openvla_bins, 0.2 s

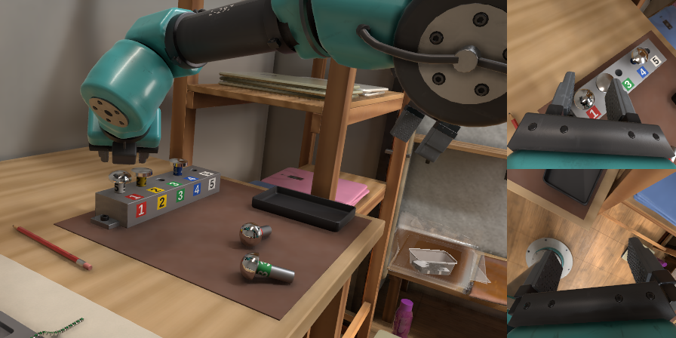R 288 -49 780, -48 83 29, -12 -38 92, 94. L -204 -31 683, -28 34 90, 96 3 29, 45. Camera 281, 11 -96 -26

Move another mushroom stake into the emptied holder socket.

128 128 128 128 128 128 255 126 130 125 128 129 128 123
